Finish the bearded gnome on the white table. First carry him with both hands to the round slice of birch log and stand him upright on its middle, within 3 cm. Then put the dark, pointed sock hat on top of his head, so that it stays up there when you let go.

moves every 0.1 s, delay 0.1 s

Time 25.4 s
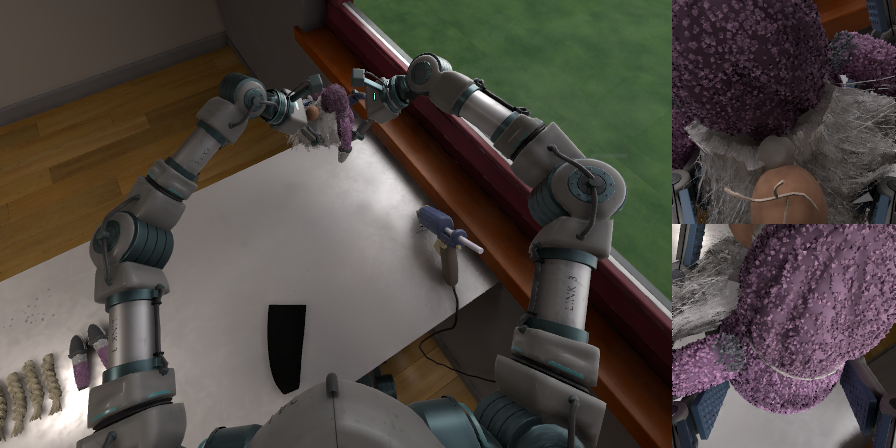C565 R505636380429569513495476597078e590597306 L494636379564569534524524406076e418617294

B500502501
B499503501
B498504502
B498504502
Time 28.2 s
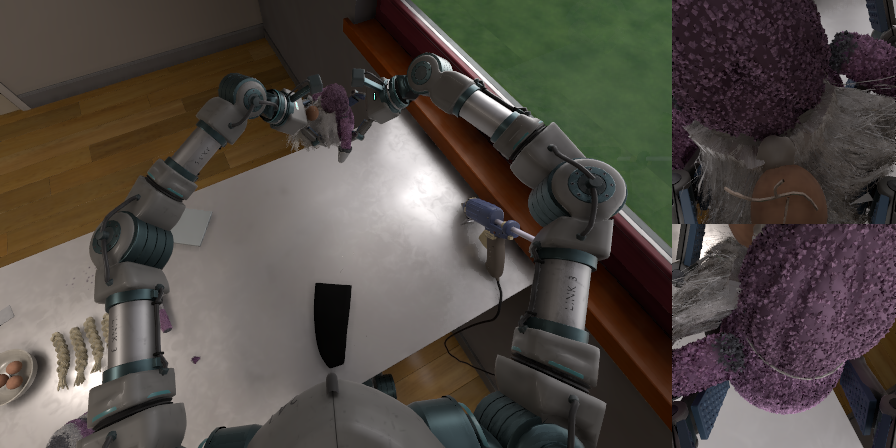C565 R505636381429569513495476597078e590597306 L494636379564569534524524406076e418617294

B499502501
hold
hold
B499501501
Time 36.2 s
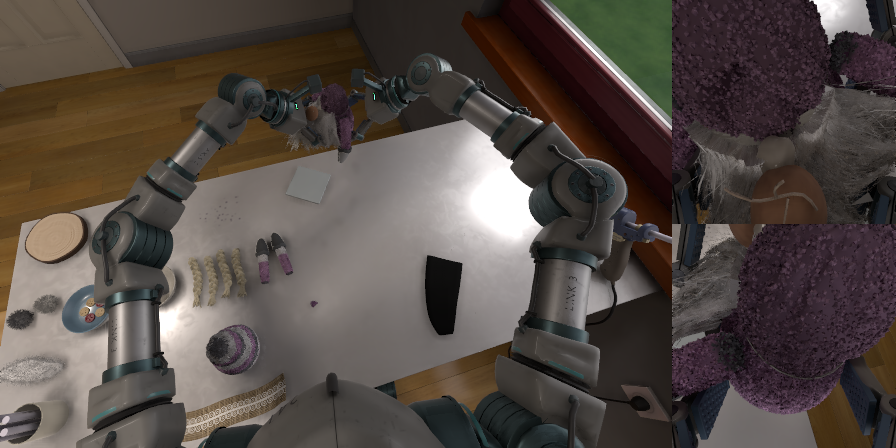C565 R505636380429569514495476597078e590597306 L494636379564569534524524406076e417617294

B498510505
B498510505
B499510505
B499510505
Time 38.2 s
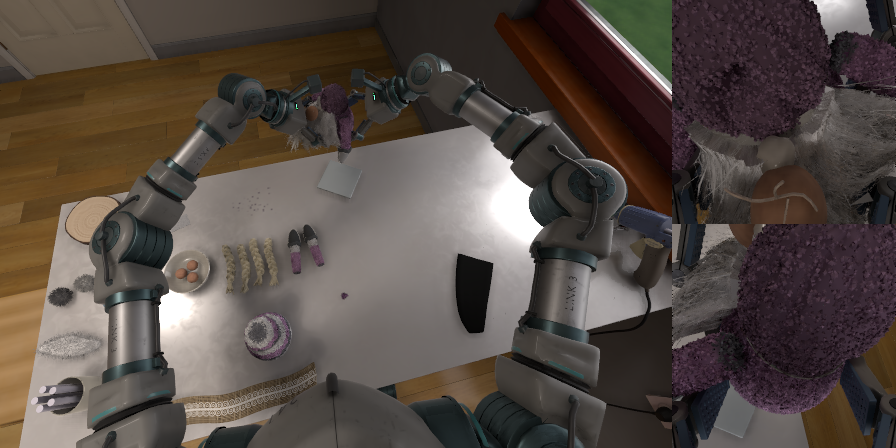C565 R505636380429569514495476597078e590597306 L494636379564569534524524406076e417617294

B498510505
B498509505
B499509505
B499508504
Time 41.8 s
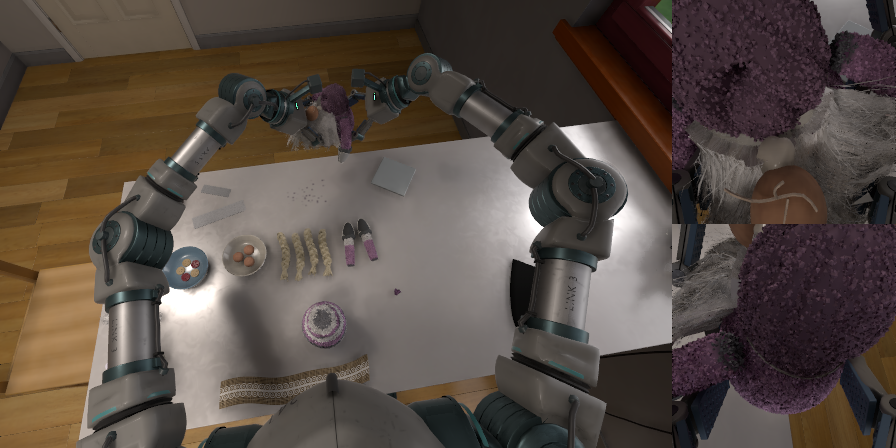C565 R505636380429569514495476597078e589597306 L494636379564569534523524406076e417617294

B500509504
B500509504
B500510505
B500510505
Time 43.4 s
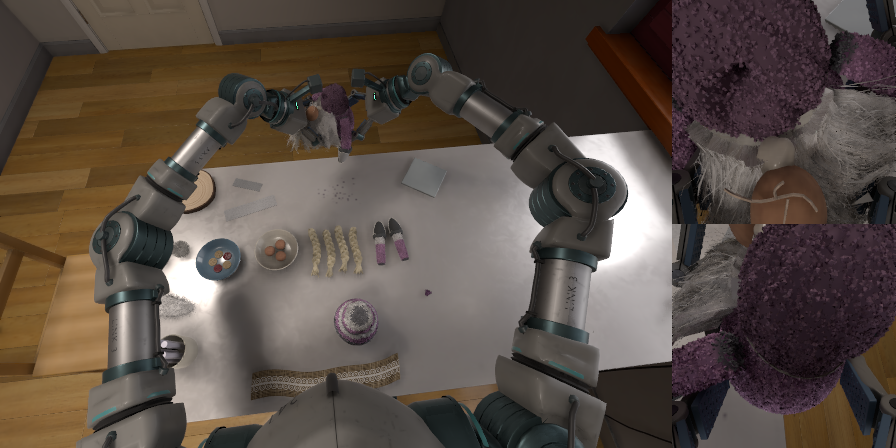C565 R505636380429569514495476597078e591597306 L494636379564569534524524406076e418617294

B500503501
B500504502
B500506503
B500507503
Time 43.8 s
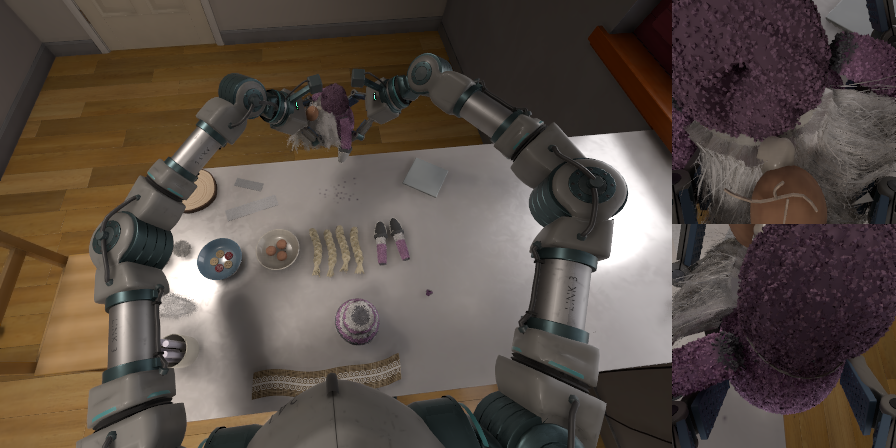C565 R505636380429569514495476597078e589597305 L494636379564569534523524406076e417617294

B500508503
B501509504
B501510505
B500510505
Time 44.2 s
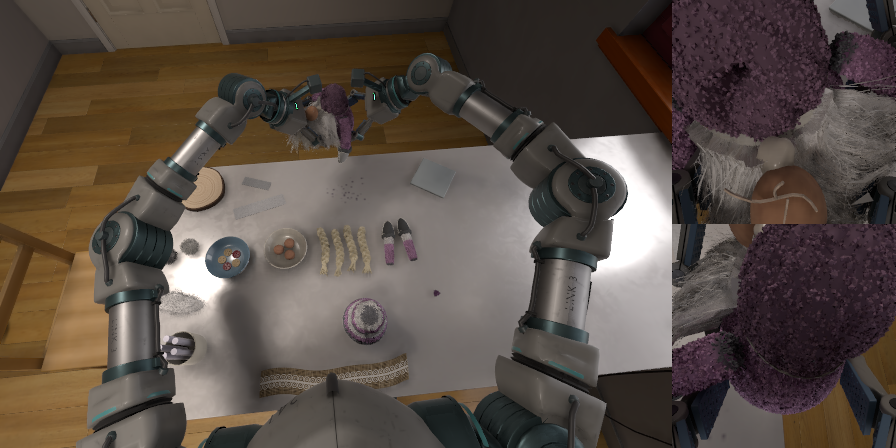C565 R505636380429569514495476597078e590597306 L494636379564569534524524406076e418617294

B500510505
B500510505
B500510505
B500509505
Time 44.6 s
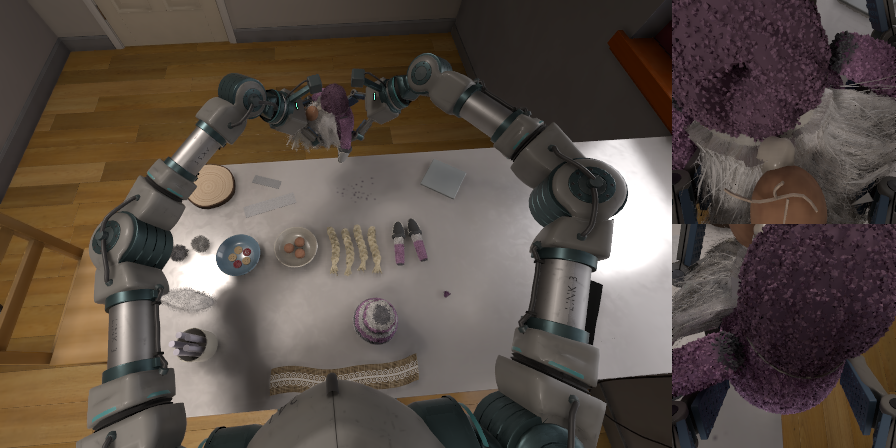C565 R505636380429569514495476597078e590597306 L494636379564569534524524406076e417617294

B500509504
B500508503
B500507503
B501506503
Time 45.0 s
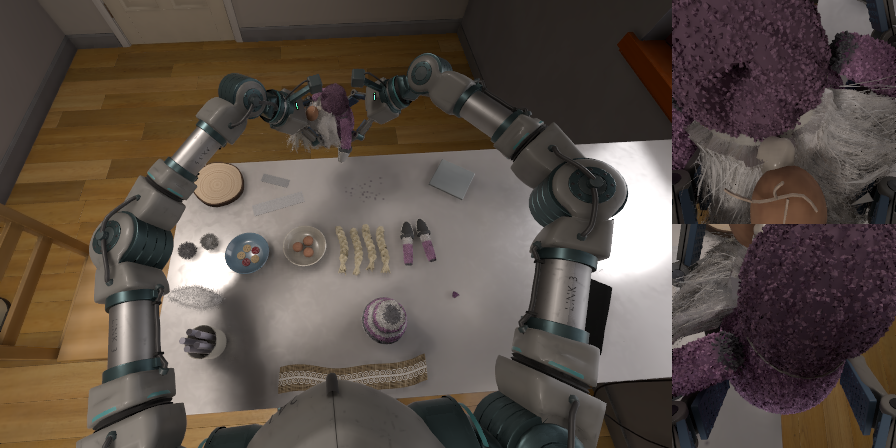C565 R505636380429569514495476597078e590597306 L494636379564569534524524406076e418617294

B501505502
B500503502
hold
B500501501
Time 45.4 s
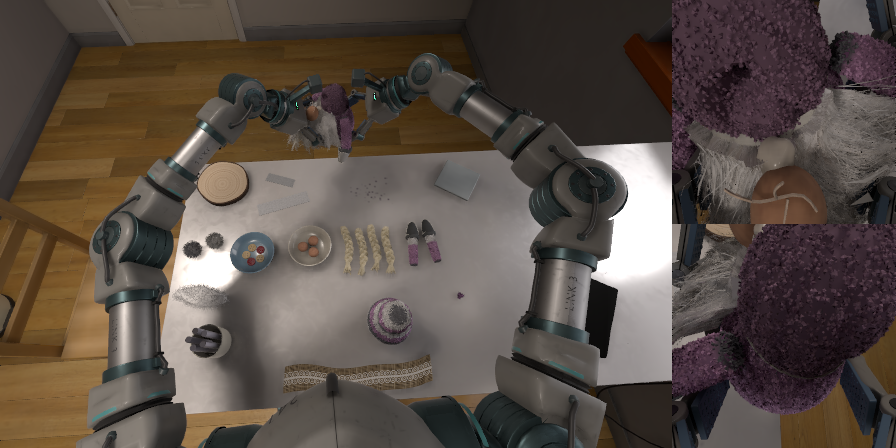C565 R505636380429569514495476597078e591597306 L494636379564569534524524406076e418617294

B500503501
B500506502
B500508503
B500509504
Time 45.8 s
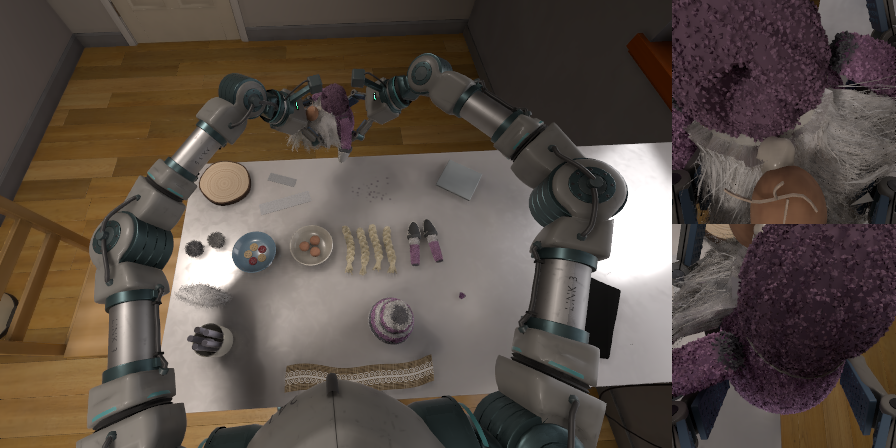C565 R505636380429569513495476597078e590597305 L494636379564569534523524406076e417617294

B500509504
B500507504
B500504503
hold
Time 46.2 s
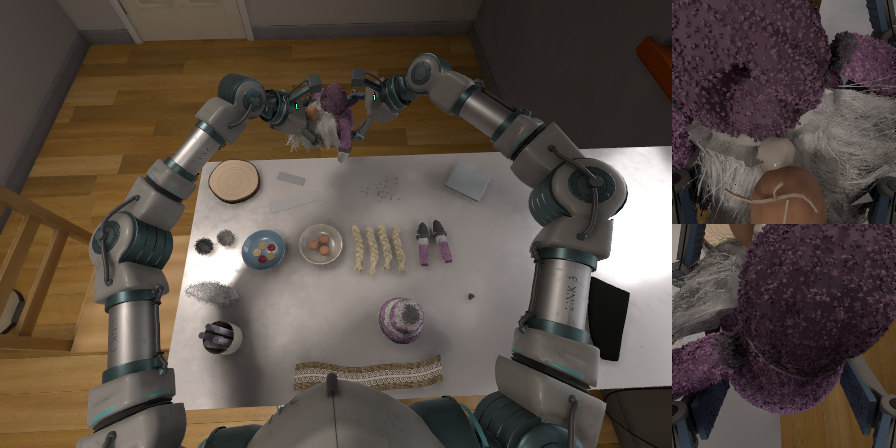C565 R505636380429569514495476597078e591597306 L494636379564569534524524406076e418617294

hold
hold
hold
hold
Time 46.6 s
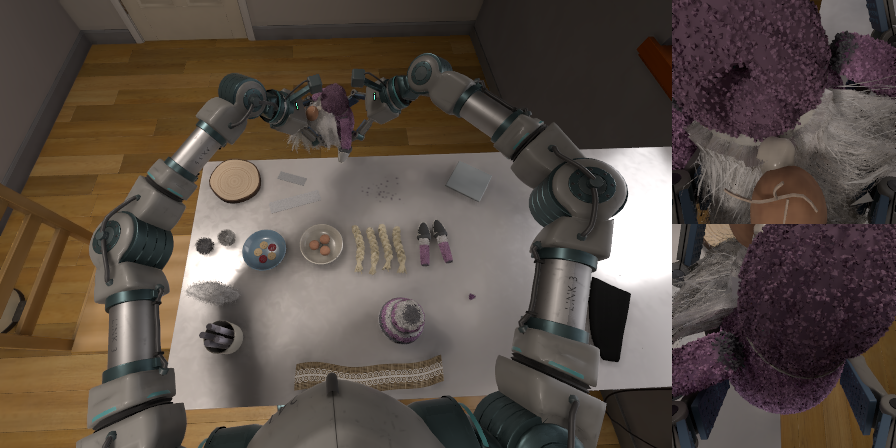C565 R505636380429569514495476597078e590597306 L494636379564569534524524406076e418617294

hold
R493496497 L497497497
R487496496 L492498496
R480496494 L485498494
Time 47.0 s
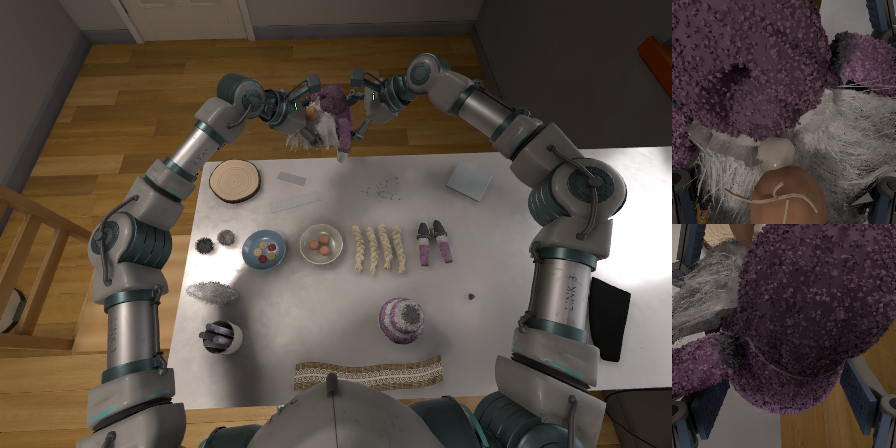C565 R503636380429569514495476597078e589597306 L492636379564569534524524406076e416617293

R474496492 L479498493
R466495491500501501500 L471497491500501499500
R459496490 L464498490500502500500
R453496488500501501500e469497507 L458498488
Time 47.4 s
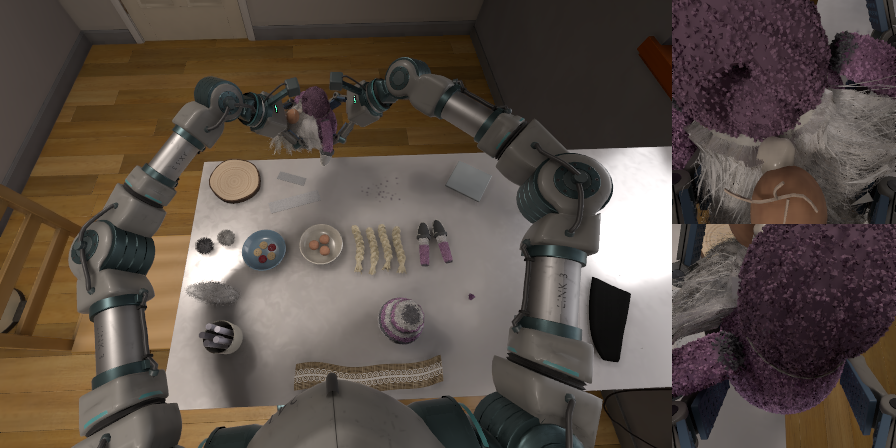C565 R490636377429569514496476597078e582596308 L479636376564569533523524406076e407619289

R449496487500501501500e464494506 L454498487
R448496487501502501500 L453499487500502500500
R449499488 L454501487
R452503489500501501500 L457505488500501500500
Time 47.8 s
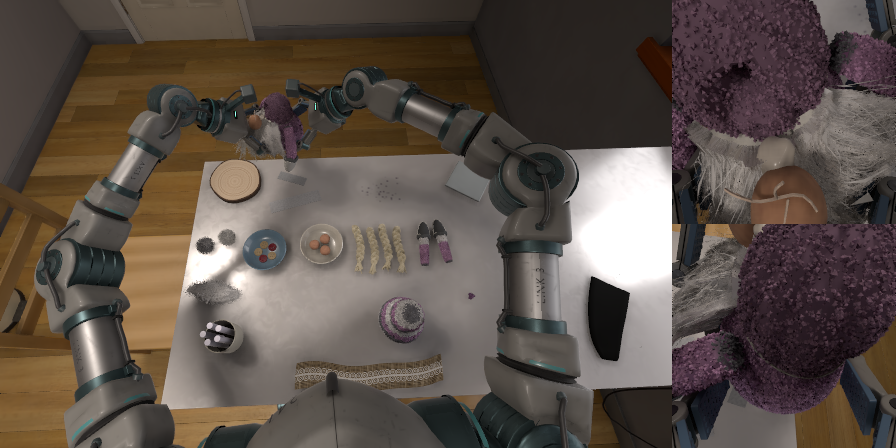C565 R470637373429569516498476597078e569593310 L459637372565569532521525405076e395621282

R456507490500501501500 L461509489500501500500
R460511490500502501500 L465513489500502501500
R464514491e465510501 L468516489
R467517492 L472520490
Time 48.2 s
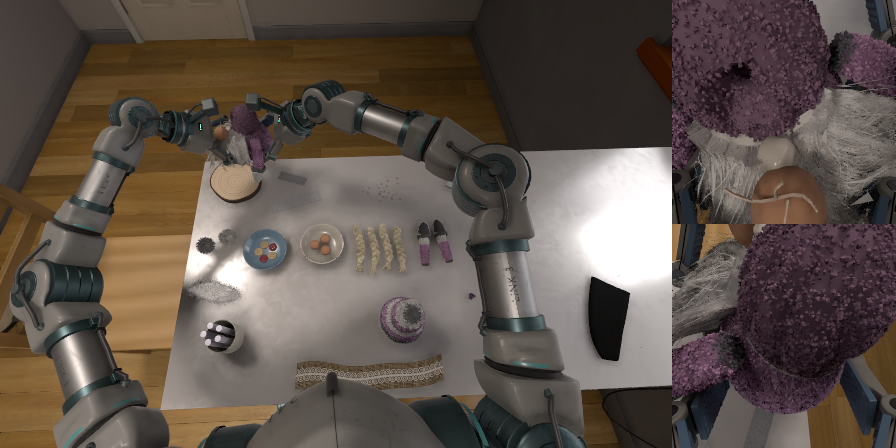C565 R453643369430569516499476597078e556595310 L442643368566569531520524405076e388624275

R471519494 L475521492
R474519494501502501500 L479521492500502501500
R478517494 L482519492
R482513496 L487515493
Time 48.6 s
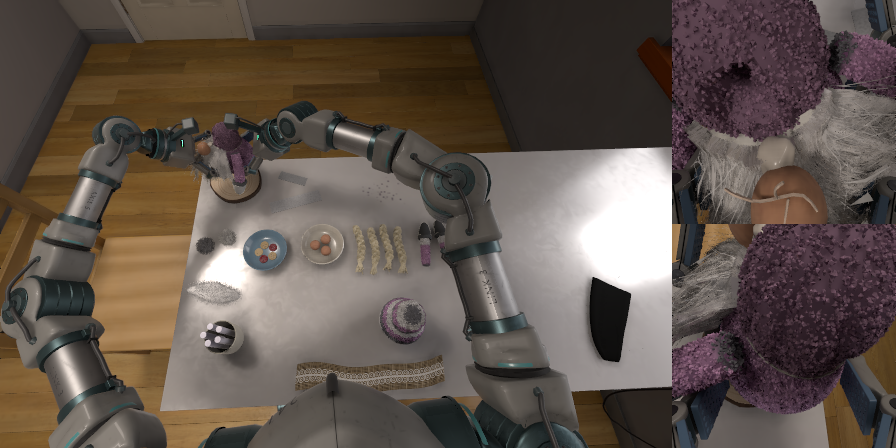C565 R442653366430569517500476597078e546600310 L431652366566568531519525405076e384628270

R486510497 L491512494
R490506498 L495508495
R493503498 L498505495500502500500
R496499499 L501502496
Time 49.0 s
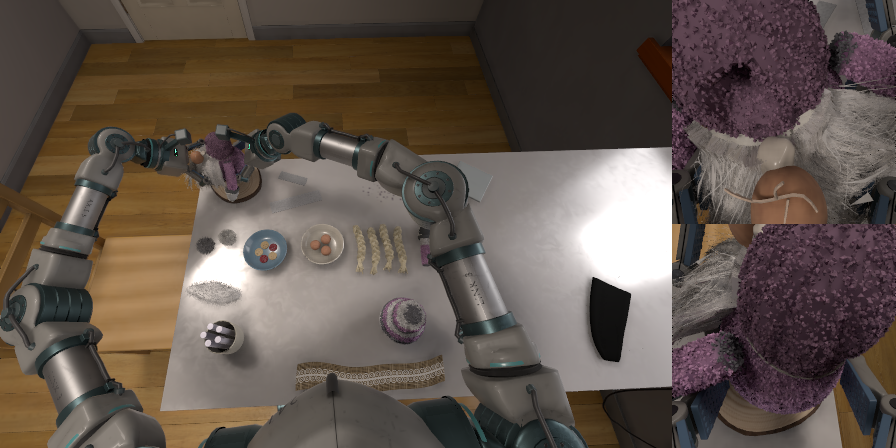C565 R438657365430569517500476597078e542604309 L426656365566569531519525405076e383630268

hold
R500495500500501501500
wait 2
R500498500 L505501496
R500502499 L505504496
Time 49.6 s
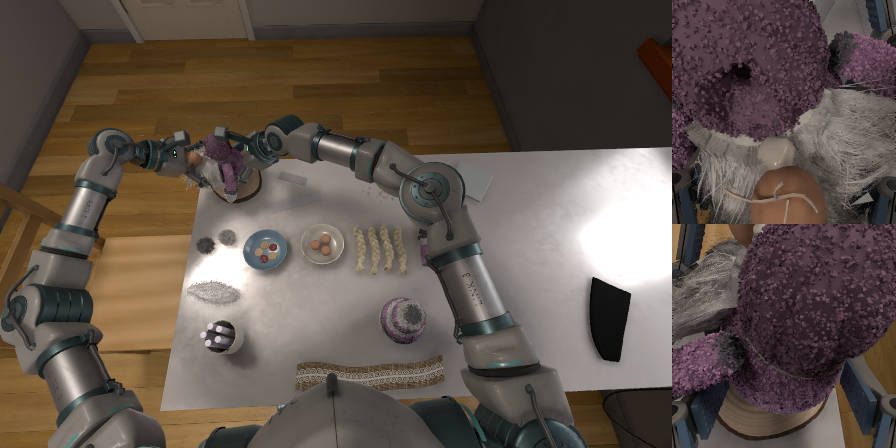C565 R437658365430569517500476597078e541604309 L426657365566568531519524405076e383631268

R500506498 L505508495
R500508498 L505510495
R500509499 L505511495
R500508499 L505510496
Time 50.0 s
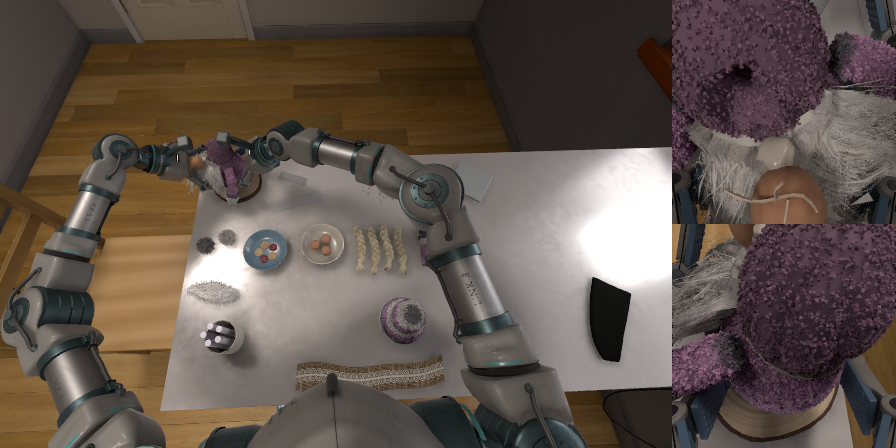C565 R437662364430569517500476597078e542607310 L426661364566569531519524405076e383633267

R500505500 L505507497
R500501500 L505503497
R500498500
hold
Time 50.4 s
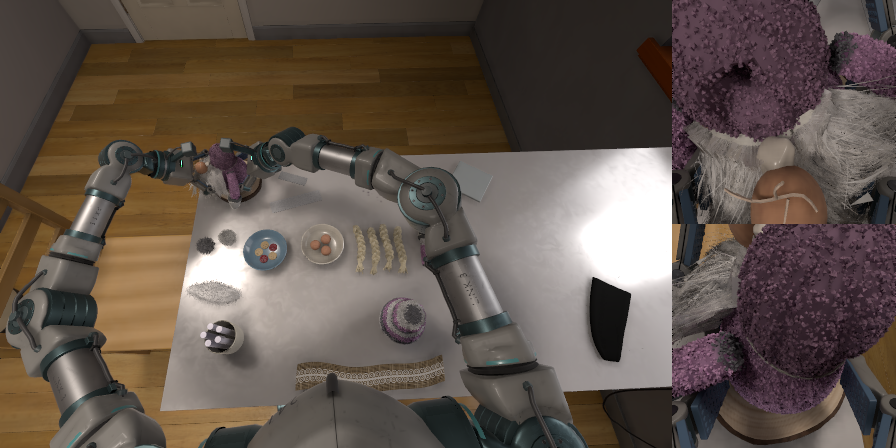C565 R437665364430569517500476597078e542608310 L426665364566569531519524405076e383634267

hold
R500496500501501501518 L505498497500501500520
hold
R500496500500501500500
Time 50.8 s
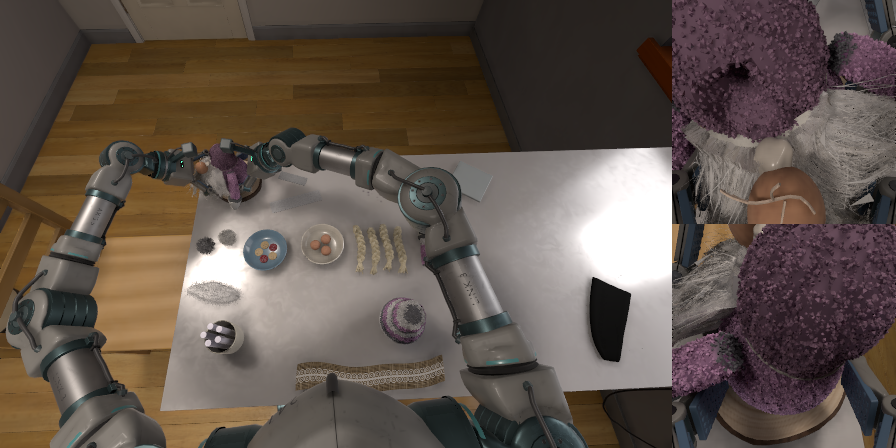C565 R437665364429568518501475597090e541608310 L427665364566569530518524405088e383634267

hold
hold
R502499499
R504498499 L499498499
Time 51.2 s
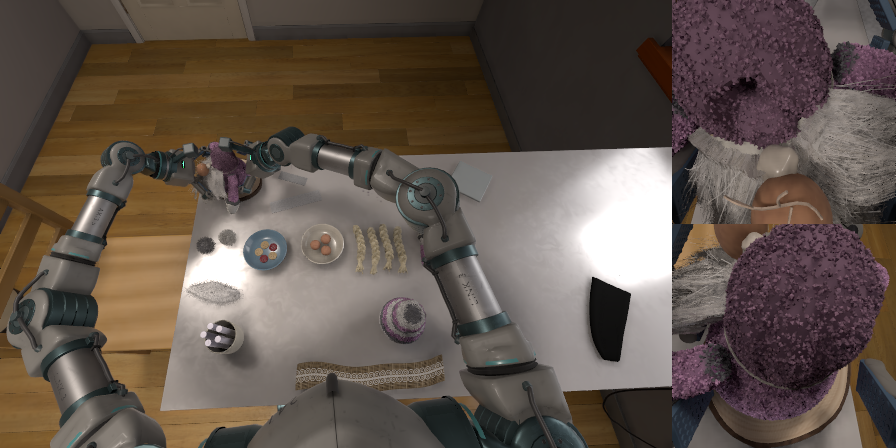C565 R437665364430569518501476597096e541608310 L427665364566569530518524405096e383634267

R506497498 L496497498
R511496498 L491496497
R516496498e510497502 L486496496
R521493498e514494503 L482493495
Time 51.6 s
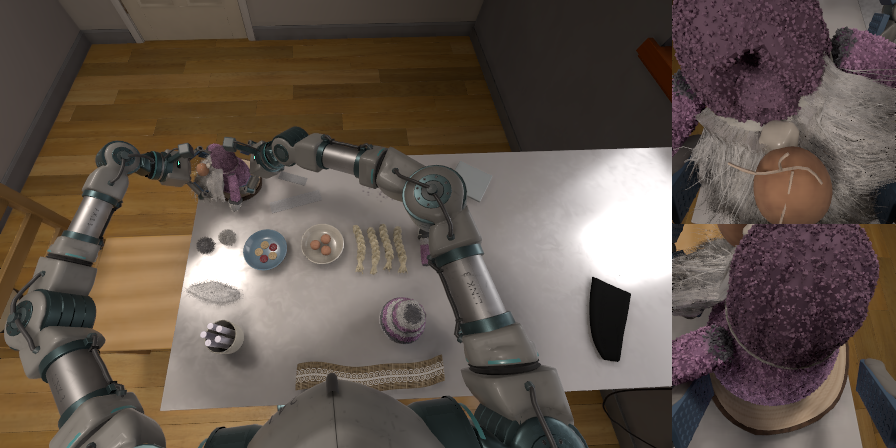C565 R440665364430569518501476597096e543607310 L424664363566569530518524405096e382634267

R524489499e519492502 L479490494
R524484499 L478484494
R521476498 L481476495
R516466498 L484467496
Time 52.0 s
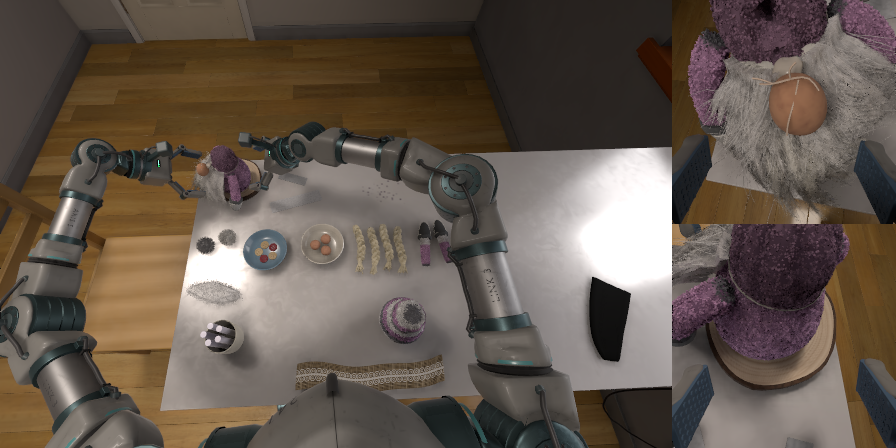C565 R450658364430569518501476597096e555599311 L413658361566568530518525405096e380631264

R510457498 L487458496
R504451498 L487453497
R499447498 L487451496
R496448499e489483494 L489452492
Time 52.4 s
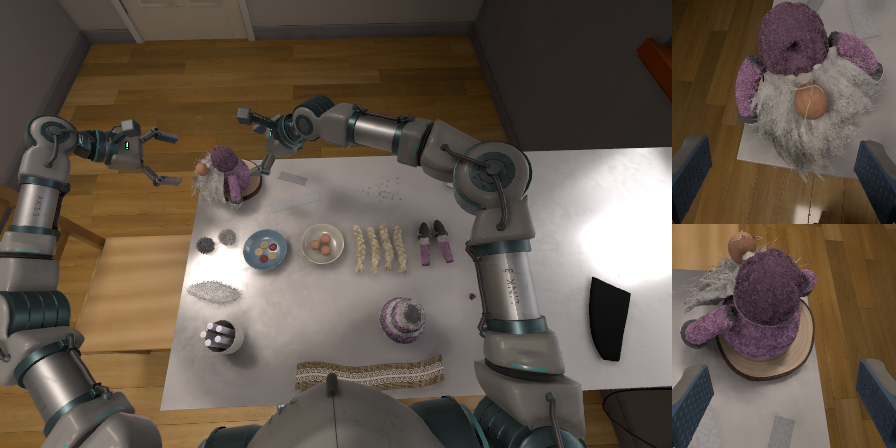C565 R453642364430569518501476597096e558592310 L408642360566568530518525405096e379625265

R494454499e486486494 L492455485500499501500
R494463498e485490495 L497461474499499503500
R496475498 L504470463499499504500e483491476
R499485499 L509476453499498504500e478493464
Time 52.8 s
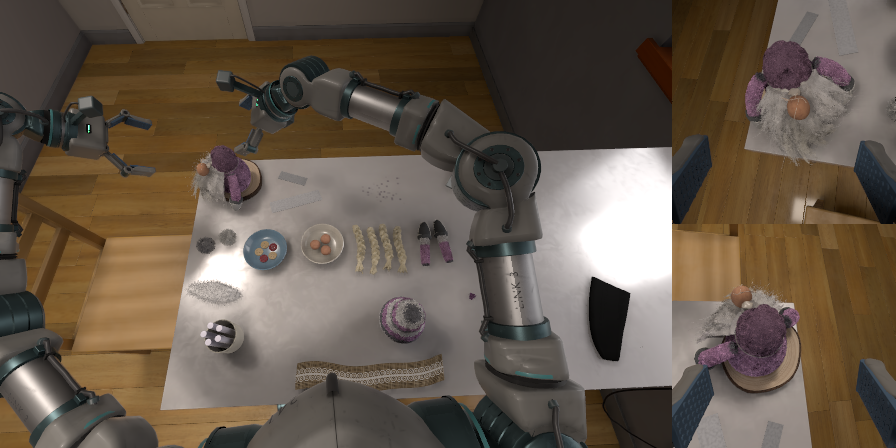C565 R450624364430569518501476597096e554584307 L405625352564571530518524405096e376617262

R500492499 L514480443499498504500
L517484437499498504500
L518486437499498505500
L517487441498498505500
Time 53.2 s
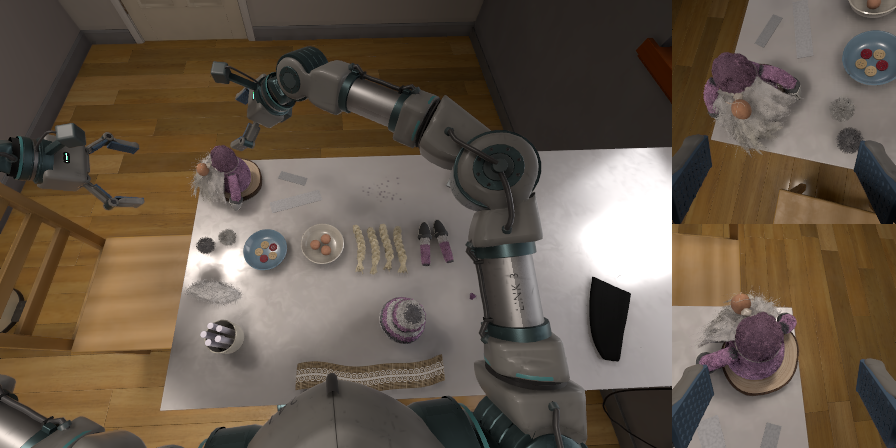C565 R450622365430569518501476597096e554583306 L411617324556576533521525406096e365614238

L515488449498499504500
L512491460498500502500
L509494473499500501500
L506496485499500501500
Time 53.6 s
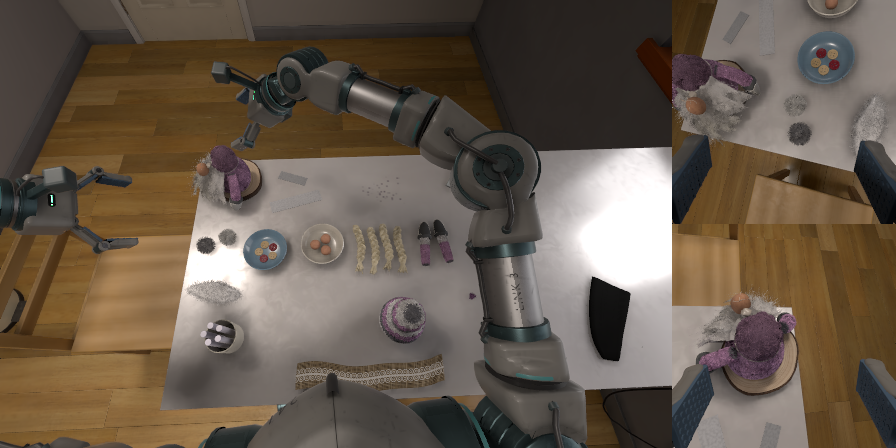C565 R450622365430569518501476597096e553583307 L415614308552579533522525406096e362612228

L503497493
hold
hold
hold
hold
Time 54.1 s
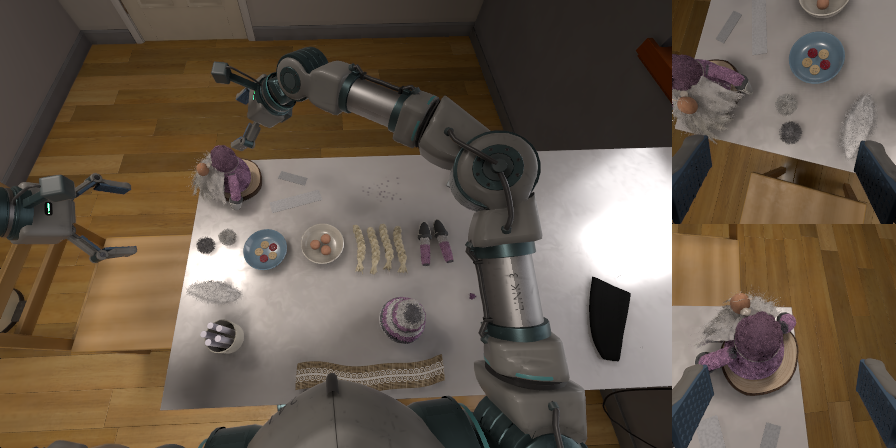C565 R450622365430569518501476597096e553583307 L416613305551579532522524405096e362612225

R502498498
R503498498 L503498500
R504498499 L504498500
L503498500
hold
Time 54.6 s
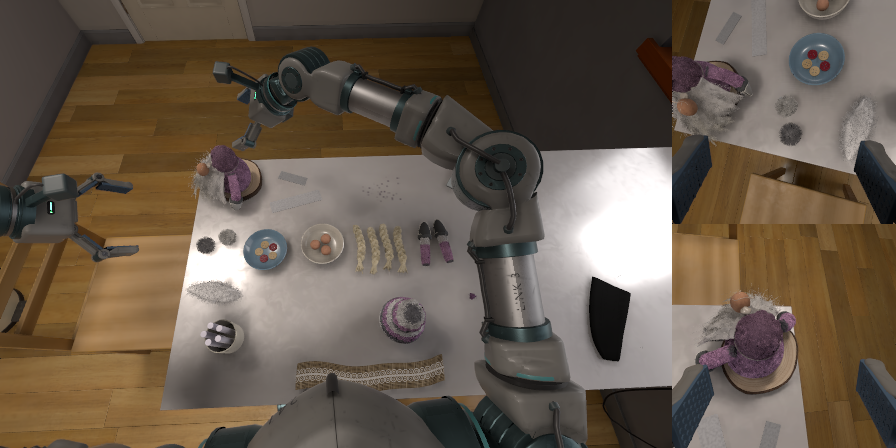C565 R450622365430569518501476597096e554583306 L417613306551579532522524405096e362612226

hold
B500499499
B496494492
B488483479
B478471463
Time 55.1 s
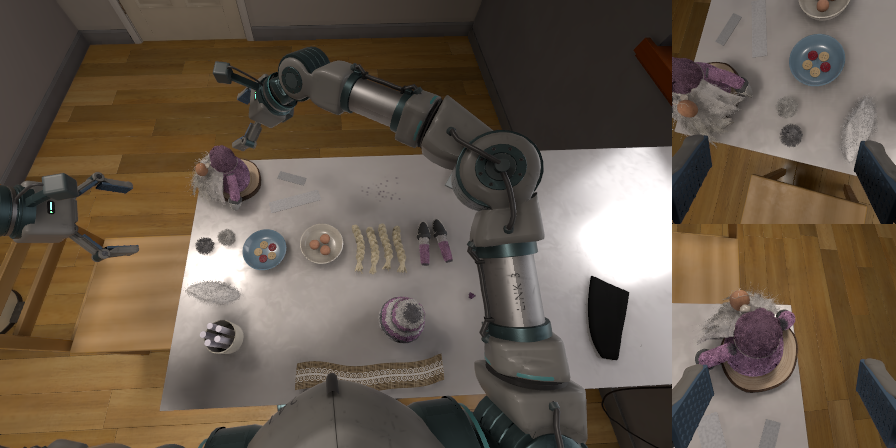C565 R451622365430570518501476597096e559583305 L418614306552579532522524405096e366612227

B471462450
R512495498500500502500 B466456442
B465454439
B466457441
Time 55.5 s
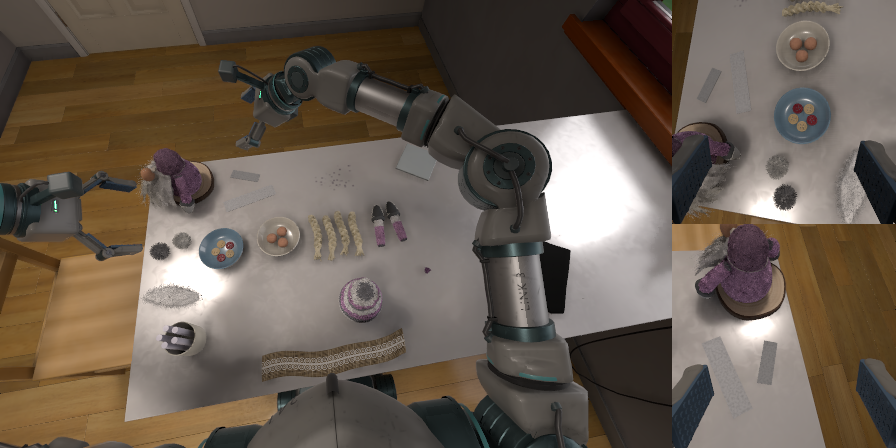C565 R453622365429569518501476597096e564583304 L420613306551580532521524405096e368612229

B471464449
L493501498 B478473461
B487485476
hold
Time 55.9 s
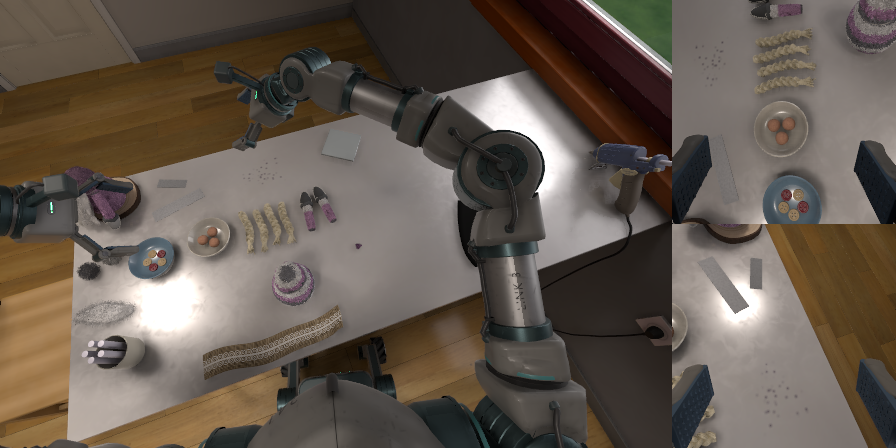C565 R448621365429568518501476597096e551583306 L415612306551580532521525405096e358612226

hold
hold
hold
hold
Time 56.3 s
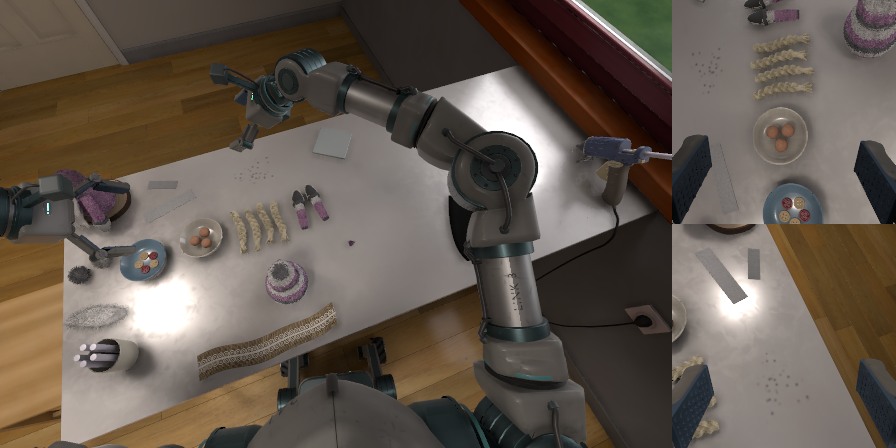C565 R449622364430569518501476597096e554583306 L416614306552579532522524405096e362612225

hold
hold
hold
hold
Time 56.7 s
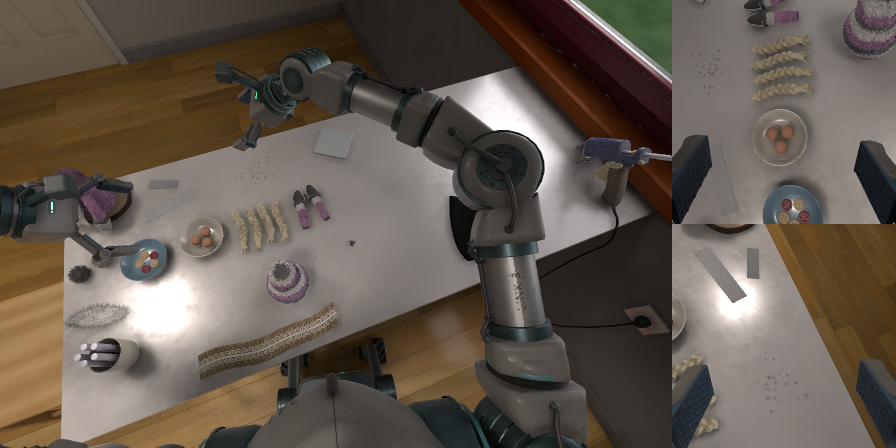C565 R450622365429569518501476597096e554583307 L417613306551580532522524405096e362612226

hold
R508499497 B500500500
R517500495499500499500
R531500492498501499500 L503498499
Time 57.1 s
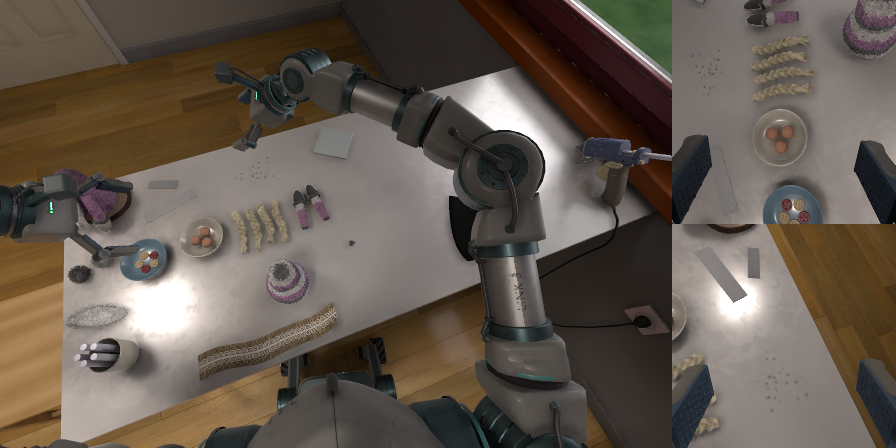C565 R453622364430569518501476597096e558582307 L417613306552579532522524405096e362612226

R541501489498501498500
R551502487497501498500e542494495
R558502485497501497500e547494491
R561503484496501497500e548496488
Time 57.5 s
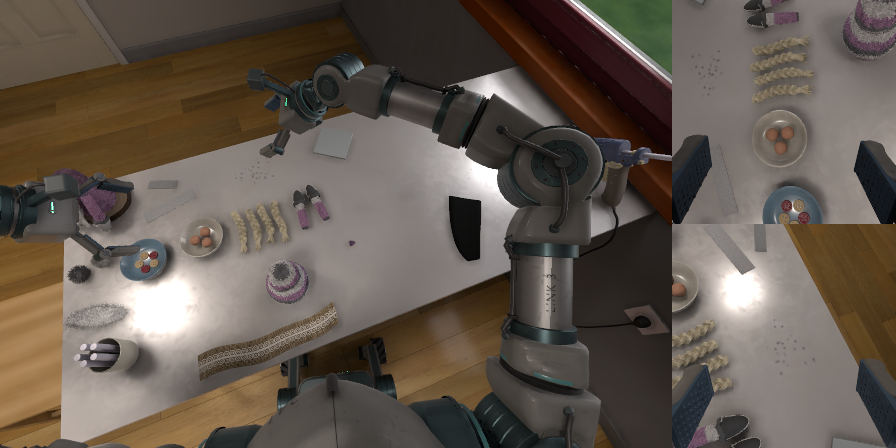C565 R471623360432571517502479598096e578578303 L417613306552579532522524405096e362612226

R561504484496501497500e547499486
R561504485496501497500e545501484
R561504485496500496500
R561504484496500496500
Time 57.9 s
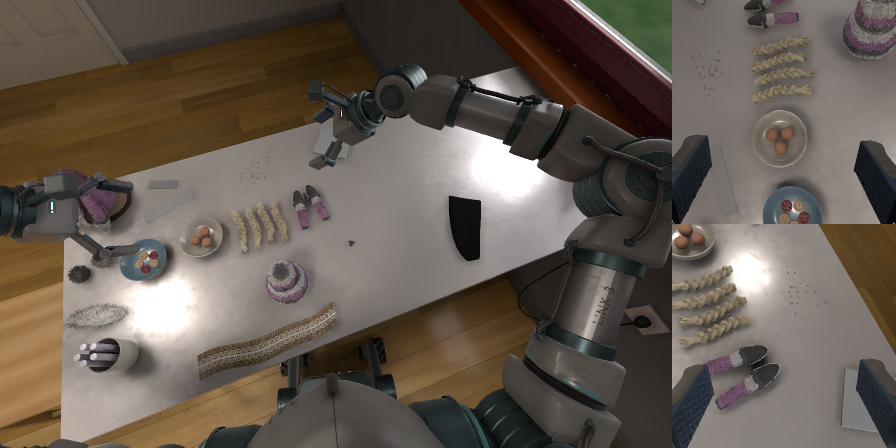C565 R497625354435575515504484599096e599578296 L417613306552579532522524405096e362612226

R561503484496501497500
R561504484496501497500e538508476
R561504485496501496500
R561504485496501496500
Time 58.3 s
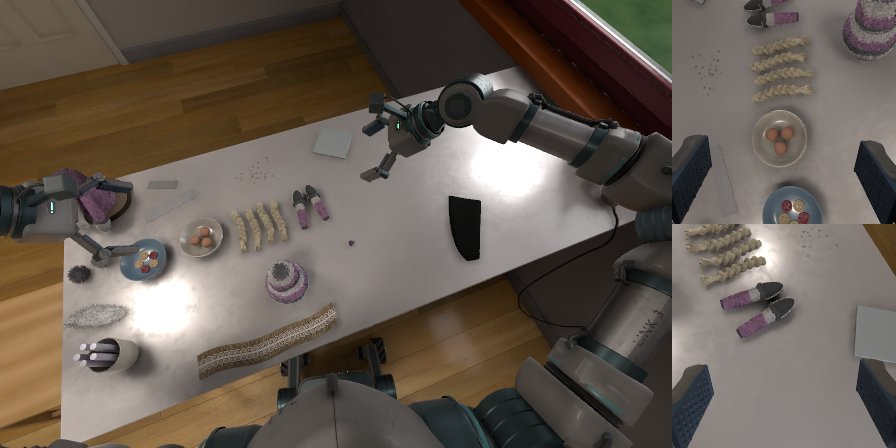C565 R522627348439578512505488599096e617582284 L417613306552579532522524405096e361612226

R561505485496501496500
R560508485496501496500
R560512485496501496500
R559517485497501496500
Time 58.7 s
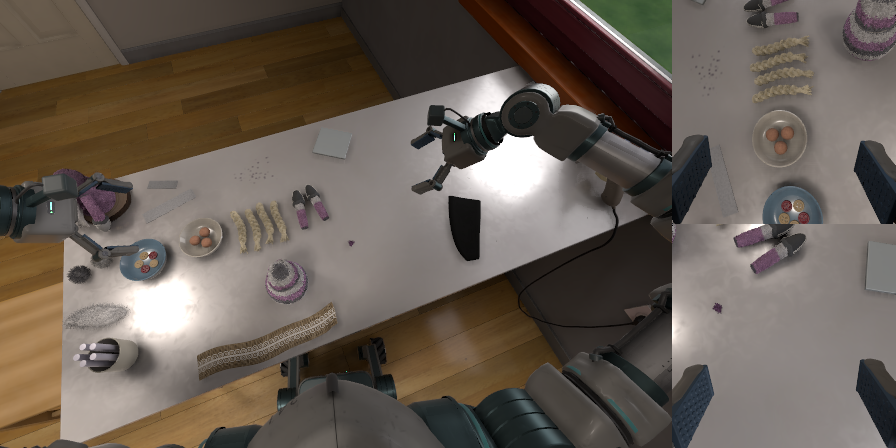C565 R548630342443582509506493600096e631591272 L417613306552579532522524405096e361612226

R558519485497501497500
R558521485496501497500
R557521486496501496500
R551519487497501496500
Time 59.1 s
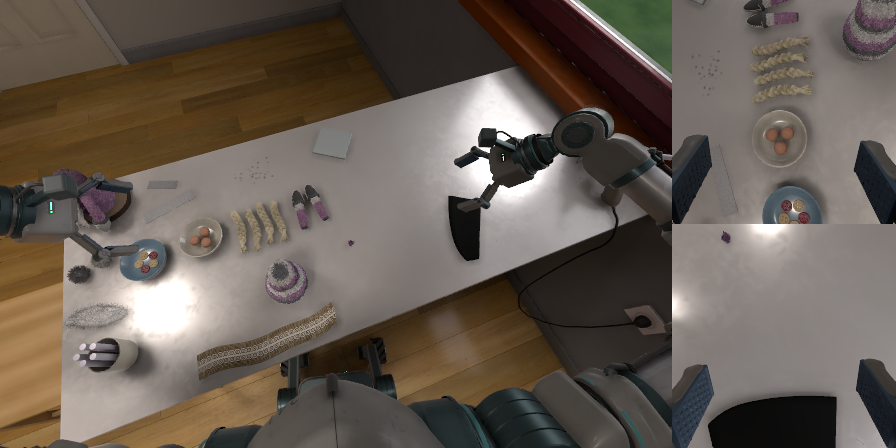C565 R570638337446584507508496600096e639600262 L416613306551579532522524405096e361612226

R542516489498501497500
R531512492498501497500
R520507495
R510502497
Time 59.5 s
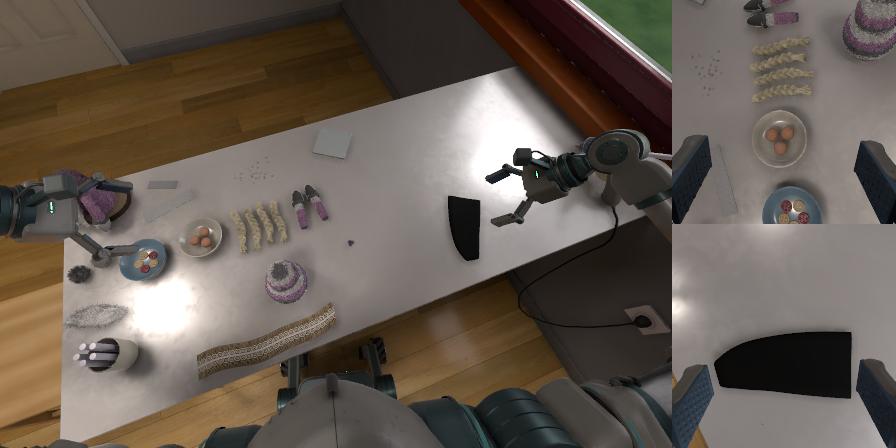C565 R589646332450586505510500600096e643608253 L416613306551580532522524405096e361612226

hold
hold
hold
hold
hold
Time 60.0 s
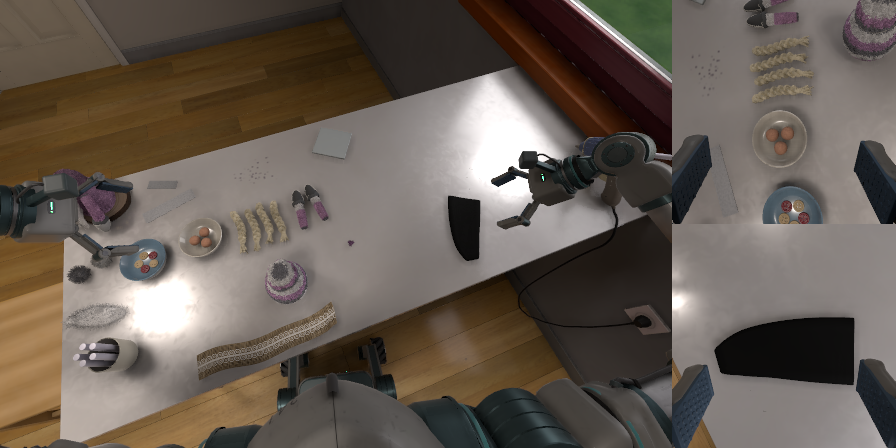C565 R590646332450587505510500600096e643608253 L416613306551580532522524405096e361612226

R498499500
hold
hold
hold
R499503499500500500460
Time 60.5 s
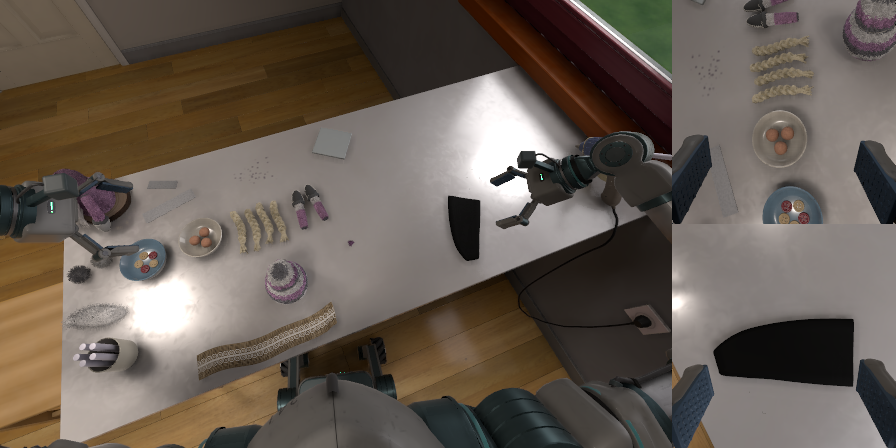C565 R590646332450587505510500600096e643608253 L416613306551580532522524405096e361612226

R498509499500500500460
R496517500500500500460
R495524500500500500472
R494530500
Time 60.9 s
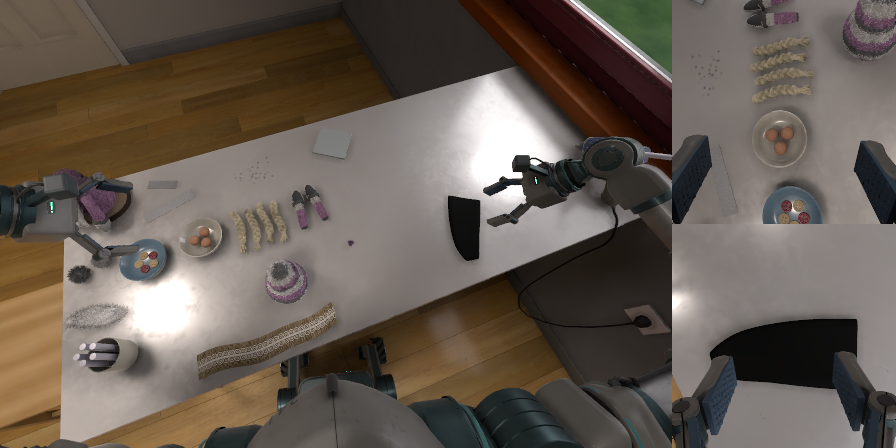C565 R589651333450587505510500600059e643609254 L416613306551580532522524405096e361612226

R494534501
R495533501
R496529500
R498523499
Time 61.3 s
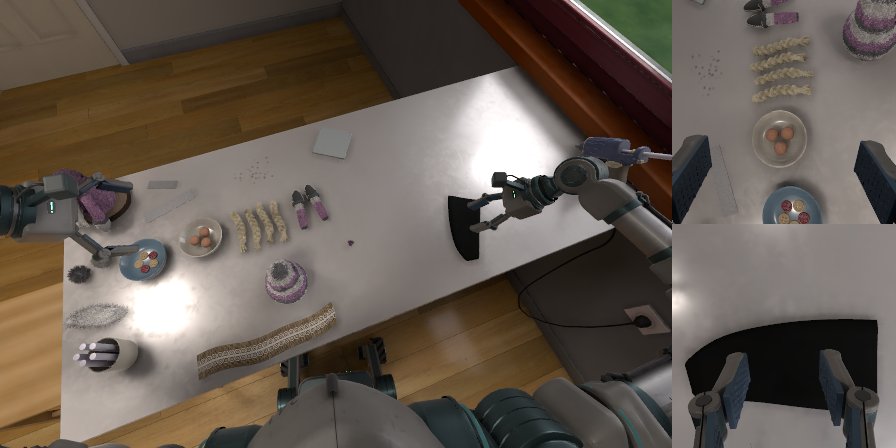C565 R586667333450587504509501600051e642611256 L416613306551580532522524405096e361612226

R499518499
R500512499
R500508499
R500507499
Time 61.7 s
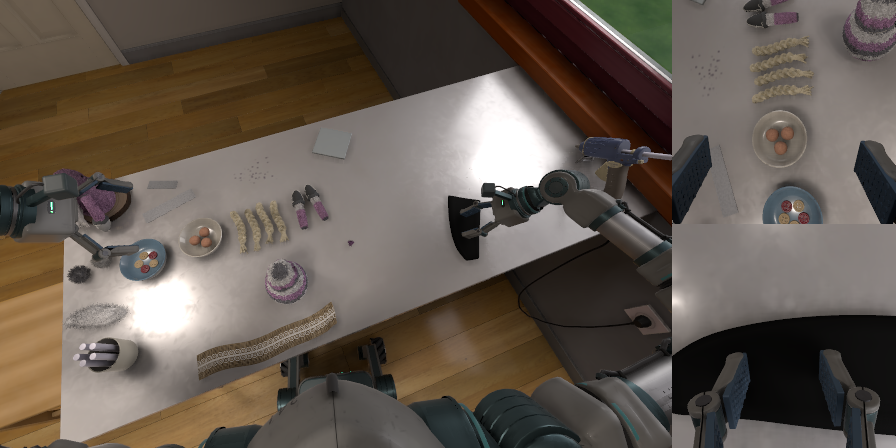C564 R586674334450586505509500600051e642612257 L416613306551579532522524405096e361612227

R500507499500500499490
R500507499500500499490
R501506499499501500490
R501507499499501500490
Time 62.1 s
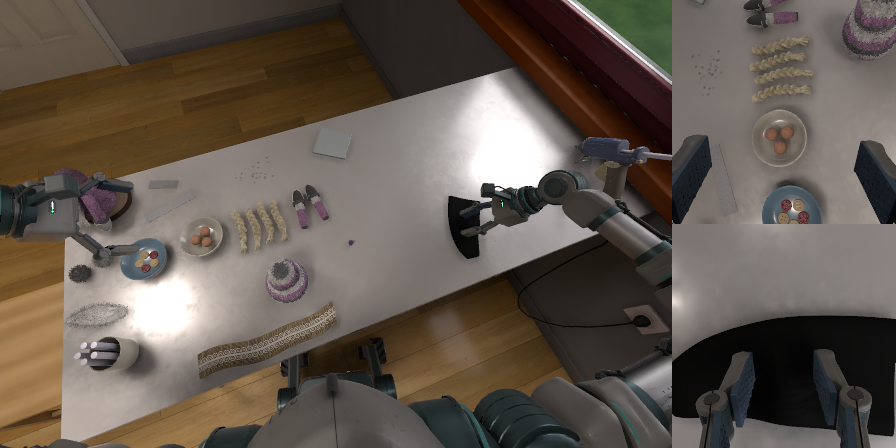C564 R586674334450586505509499600043e643612258 L417613307552579532522524405096e361612227

R501506499499500500490
R501507498499499499490
R501507498500500499490
R501507498499500500490
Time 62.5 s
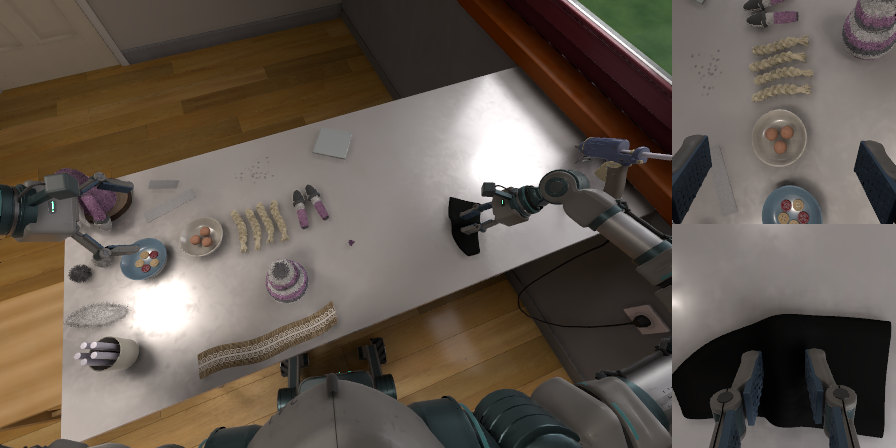C564 R586674335450586505509499600024e643612258 L417613307552579532522524405096e361612227

R501507498499500500490
R501507498499500499492
R501507498499500499493
R501507498499500500495
